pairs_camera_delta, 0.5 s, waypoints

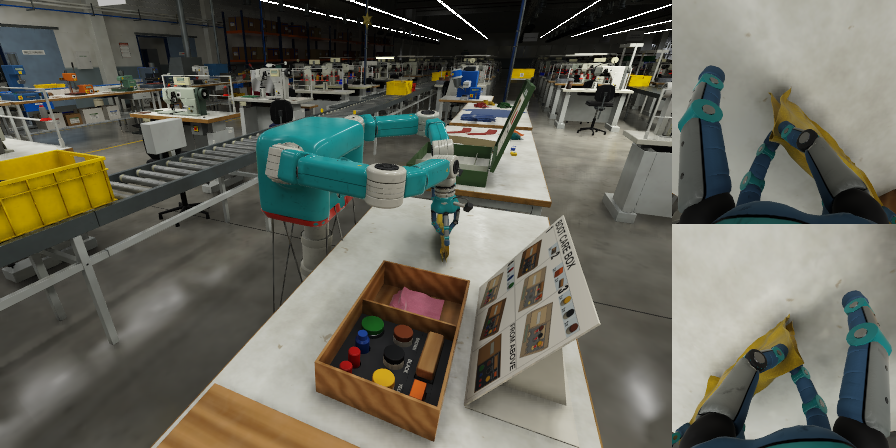R 350 24 1101, 15 90 41, -96 4 27, 0, tips 0 -4 124, 75 0 122, 0 10 124, -76 0 122. L 405 -69 1301, 15 90 40, 96 -3 -27, 0, tips 0 1 125, 76 0 122, 0 -12 125, -75 0 122. Base. Camera 616, -1 -90 -43

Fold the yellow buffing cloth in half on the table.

R: position x=-42 y=+19 z=+20 rotation rx=-1.5 ry=+2.7 rz=-5.0 thumb thumb_x=+0 thumb_y=+15 thumb_z=-9 index index_x=+0 index_y=+0 index_z=+0 middle middle_x=+0 middle_y=-20 middle_z=-12 ring ring_x=+0 ring_y=+0 ring_z=+0 | L: position x=-43 y=+18 z=+20 rotation rx=-1.1 ry=+2.5 rz=-5.0 thumb thumb_x=+0 thumb_y=-15 thumb_z=-9 index index_x=+0 index_y=+0 index_z=+0 middle middle_x=+0 middle_y=+21 middle_z=-12 ring ring_x=+0 ring_y=+0 ring_z=+0 | base forward=+0 left=+0 turn_left=+0.0
